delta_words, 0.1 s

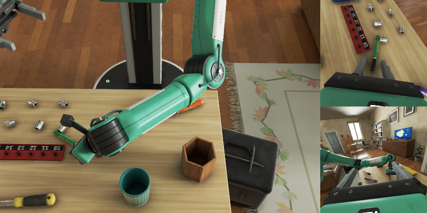R -332 531 610, 92 7 -40, -40 -1 -92, 110. L -230 809 437, -52 79 32, 52 0 85, 45. Camera 832, 0 81 58, 100 0 0

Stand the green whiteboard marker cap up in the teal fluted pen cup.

R right 0 tipaway 0 L down 5
